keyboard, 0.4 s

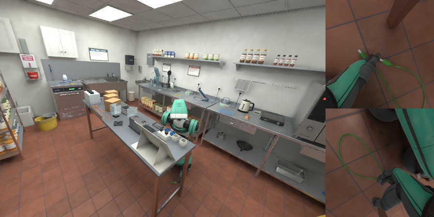R 230 1488 1242, -8 67 -74, 38 70 60, 44, tips 15 18 124, 24 76 125, 6 76 125, -10 40 66, -22 39 59. L 335 1596 1256, -80 57 22, -44 -78 44, 30, tips 56 -103 76, 27 -144 97, 6 -152 104, -18 -145 97, -40 -124 84. Base. Camera 1679, 4 38 92, 100 -9 0

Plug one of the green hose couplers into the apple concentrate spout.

L> x1 thumb 1 -1 -1 middle -3 -1 -2 ring 1 2 3
